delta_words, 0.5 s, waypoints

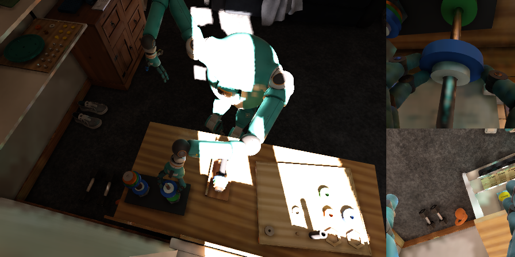R -262 991 916, -1 100 1, 82 1 -57, 126, tips 0 -75 146, 12 74 147, -12 74 147. L -147 986 236, -29 85 -45, 90 8 -43, 63, tips 0 43 145, 12 -40 147, -12 -34 147. Base. Camera 1181, -4 88 48, 100 4 0

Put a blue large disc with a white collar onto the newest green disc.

R down 1 tipnear 1t500500500i500500500m500500500 L down 106 away 2 tipaway 0 close 15t500474494i500525495m500517496 B500500500
